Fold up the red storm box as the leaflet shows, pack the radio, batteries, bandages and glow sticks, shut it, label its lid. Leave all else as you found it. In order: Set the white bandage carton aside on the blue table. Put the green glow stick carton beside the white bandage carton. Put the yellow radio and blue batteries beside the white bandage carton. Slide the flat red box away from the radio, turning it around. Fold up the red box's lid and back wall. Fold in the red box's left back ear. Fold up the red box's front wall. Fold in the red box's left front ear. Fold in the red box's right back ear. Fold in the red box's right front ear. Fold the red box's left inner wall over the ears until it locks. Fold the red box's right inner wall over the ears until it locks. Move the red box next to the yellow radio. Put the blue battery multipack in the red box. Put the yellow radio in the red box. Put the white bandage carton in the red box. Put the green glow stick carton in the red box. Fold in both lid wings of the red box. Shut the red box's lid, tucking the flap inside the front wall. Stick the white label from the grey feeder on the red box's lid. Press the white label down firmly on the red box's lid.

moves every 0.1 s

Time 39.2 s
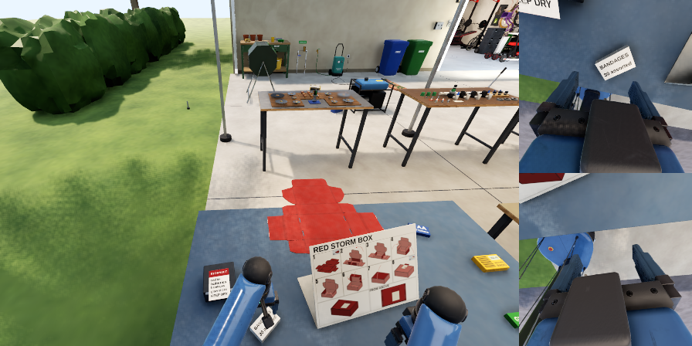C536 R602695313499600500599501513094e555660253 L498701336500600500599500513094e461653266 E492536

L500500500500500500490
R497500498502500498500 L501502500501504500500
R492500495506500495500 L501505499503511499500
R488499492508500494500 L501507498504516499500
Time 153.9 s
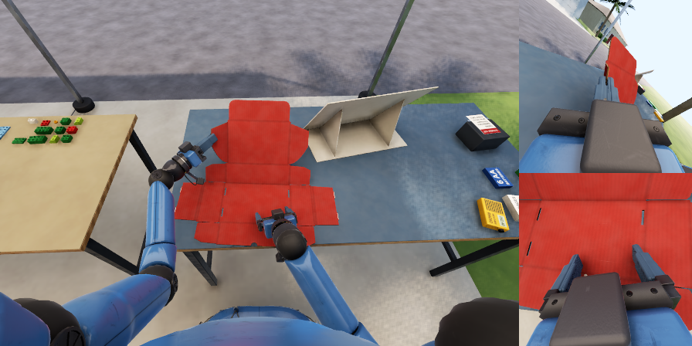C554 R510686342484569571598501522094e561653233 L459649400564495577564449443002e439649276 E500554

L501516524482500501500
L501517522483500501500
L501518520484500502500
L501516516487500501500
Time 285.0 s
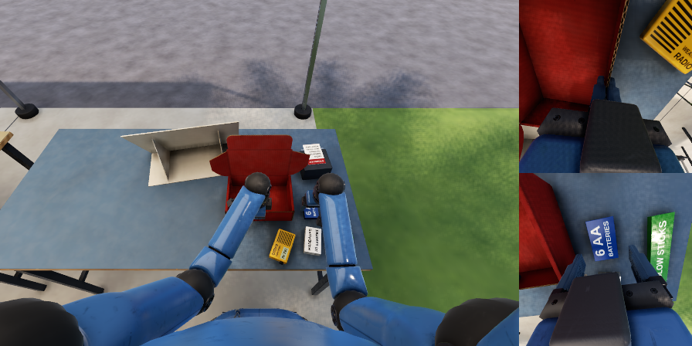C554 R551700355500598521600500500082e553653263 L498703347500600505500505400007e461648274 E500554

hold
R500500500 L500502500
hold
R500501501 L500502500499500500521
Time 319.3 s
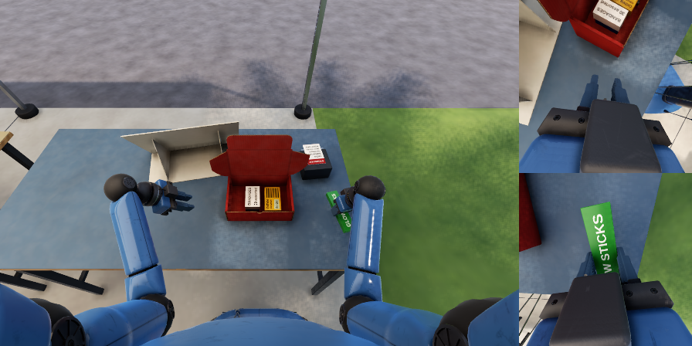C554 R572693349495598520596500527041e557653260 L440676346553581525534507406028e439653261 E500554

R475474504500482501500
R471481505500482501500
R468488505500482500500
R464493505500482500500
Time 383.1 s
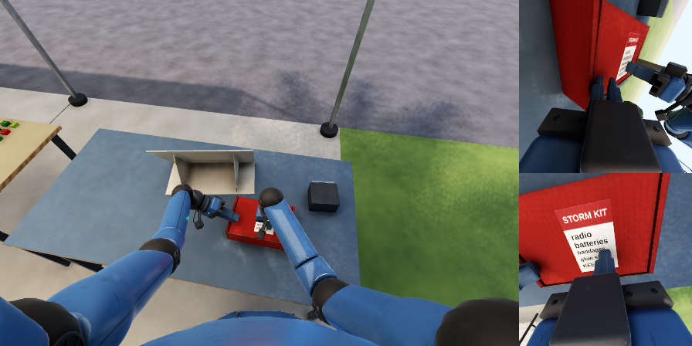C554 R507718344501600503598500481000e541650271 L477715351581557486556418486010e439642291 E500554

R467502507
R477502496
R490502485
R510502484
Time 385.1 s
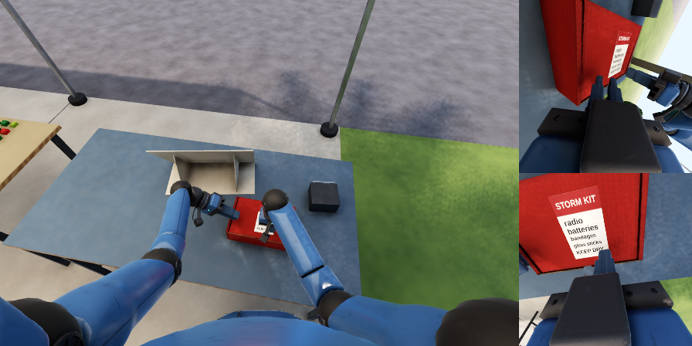C554 R511712338501600503598500481000e545652263 L478709350581557486556418487012e440645285 E500554

hold
R501493499500500500540 L499492499501500500540
R502480497500500500540 L497480498501500500540
R506473489500500500540 L490474493503500501540
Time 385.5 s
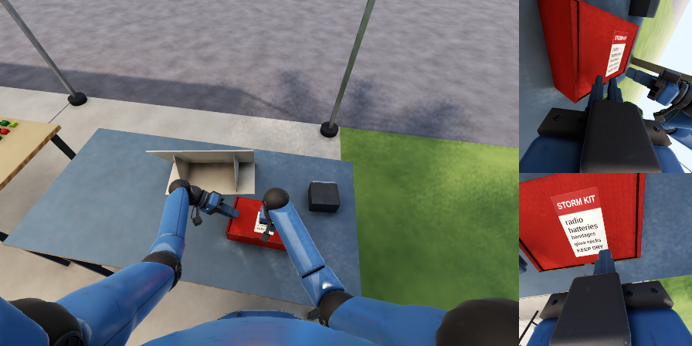C554 R512708337500600503598500481000e545652262 L477705349581558487556418486014e440646282 E500554

R513475479501500500540 L481476486507500503540
R518479472501500500540 L474479481510500504540
R520482469501500501540 L471481479512500504540
R520483469501500501540 L470483479512501504536
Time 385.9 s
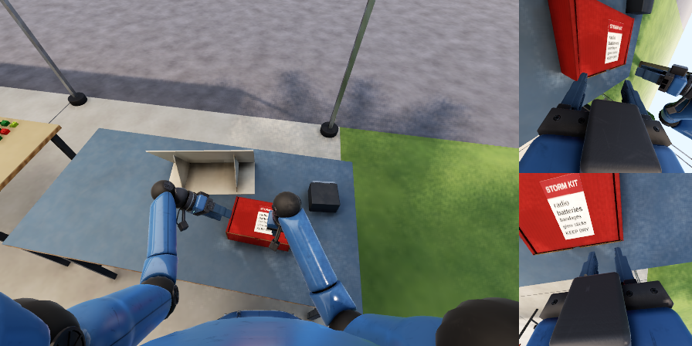C554 R519698326500600505598501481041e550654251 L466696343577564496561425475072e440651268 E500554

R520484470500501500540 L469484479511501504500
R515488477500501500539 L476488485509500503500
R507495490 L489495493
hold
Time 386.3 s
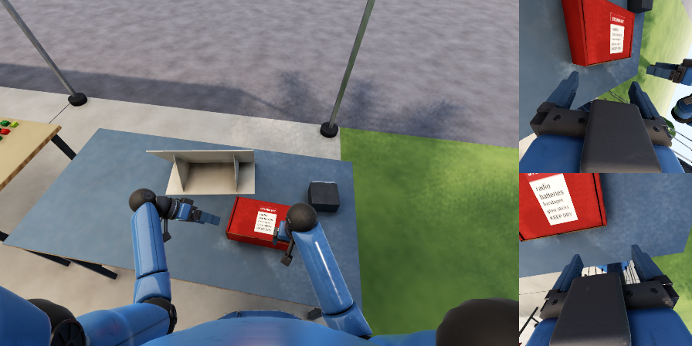C554 R525693317499600506598502480094e554654242 L457690336574567504564431466093e440653259 E500554

hold
hold
R500500500
hold
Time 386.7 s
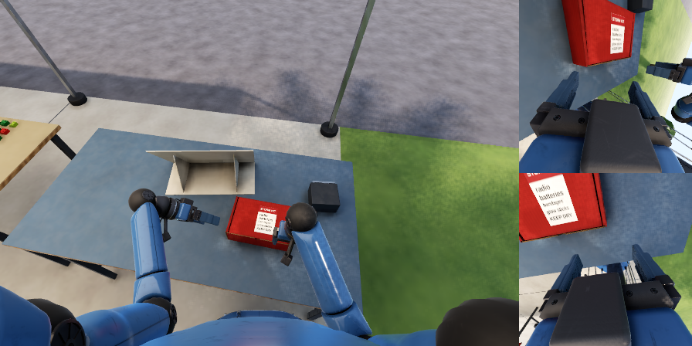C554 R525693317499600506598502480094e554654241 L457691336574567503564431466093e440653259 E500554

R500499498 L500499499
L500499499
hold
hold
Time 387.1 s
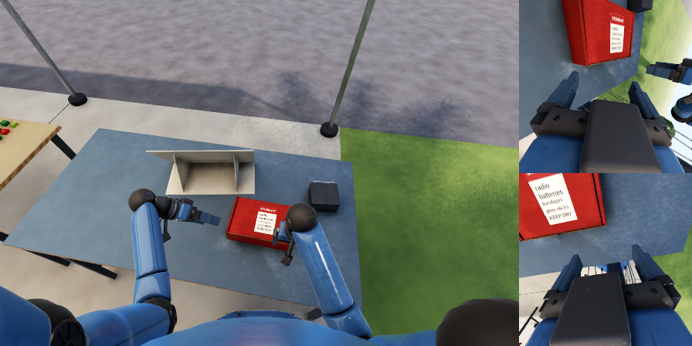C554 R525693317499600506598502480094e555654242 L457690336574567503564431466093e440653259 E500554

hold
hold
hold
hold
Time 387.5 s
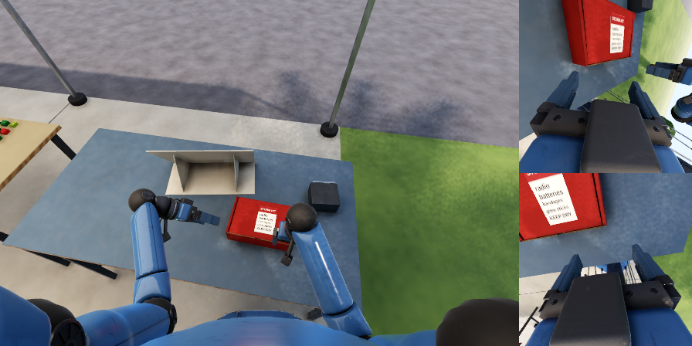C554 R525693317499600506598502480094e555654242 L457691336574567503564431466093e440653259 E500554

hold
hold
hold
hold
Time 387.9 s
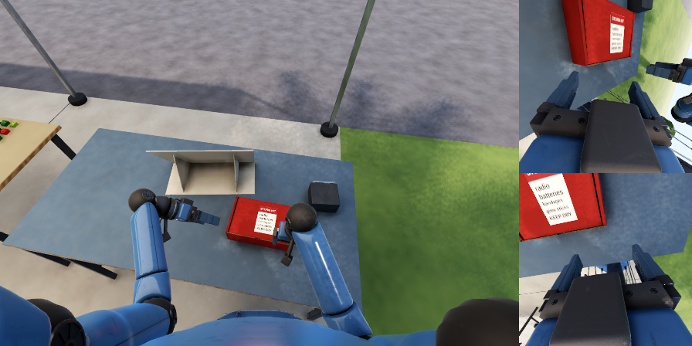C554 R525693317499600506598502480094e555654241 L457691336574567503564431466093e440653259 E500554

done
